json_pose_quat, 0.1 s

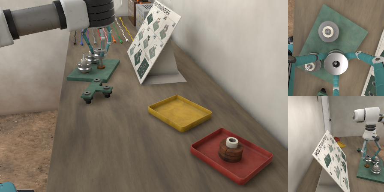R 601 24 90, 0 0 -100, 70 -71 0, 50, tips 0 -31 198, 27 16 199, -27 16 199. Base. Camera 72 -1002 465, 53 71 -46, 80 -60 0
{"arm": {"position": [0.601, 0.024, 0.090], "rotation": [0.001, -0.924, -0.381, 0.000], "gripper": 0.050, "thumb": [0.000, -0.031, 0.198], "index": [0.027, 0.016, 0.199], "middle": [-0.027, 0.016, 0.199]}, "base": [0.000, 0.000, 0.000]}

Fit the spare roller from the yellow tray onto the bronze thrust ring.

{"arm": {"position": [0.601, 0.023, 0.076], "gripper": 0.034, "thumb": [0.000, -0.005, 0.191], "index": [-0.008, -0.005, 0.185], "middle": [0.007, -0.004, 0.186]}}
